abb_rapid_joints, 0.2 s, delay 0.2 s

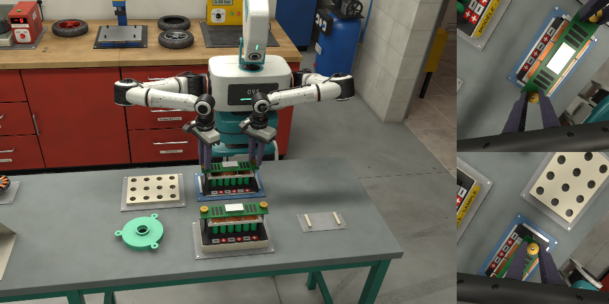R joints 112 57 -99 128 -75 90 -47, 344 -213 118, 0 0 -100, -89 -46 0, 25. L joints 113 11 -99 107 111 -80 46, 344 -15 116, 0 0 -100, -72 -69 0, 24. Torso joints 337. Base. Camera 1621 -345 1094, -80 14 -58, 14 99 4
T_ROB_R: MoveAbsJ [112.0,56.6,-98.7,127.8,-74.6,90.3,-47.2], vmax, fine, tool0;
T_ROB_R: g_MoveTo 24.8;
T_ROB_L: MoveAbsJ [113.3,11.0,-99.0,106.5,110.9,-80.0,45.5], vmax, fine, tool0;
T_ROB_L: g_MoveTo 24.5;
Set_torso [337.2];
Set_base [0.0,0.0,0.0];

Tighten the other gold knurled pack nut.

T_ROB_R: MoveAbsJ [114.1,56.5,-101.2,127.7,-74.0,89.0,1.0], vmax, fine, tool0;
T_ROB_R: g_MoveTo 16.3;
T_ROB_L: MoveAbsJ [108.5,11.5,-94.3,106.4,107.3,-84.7,-1.4], vmax, fine, tool0;
T_ROB_L: g_MoveTo 15.8;
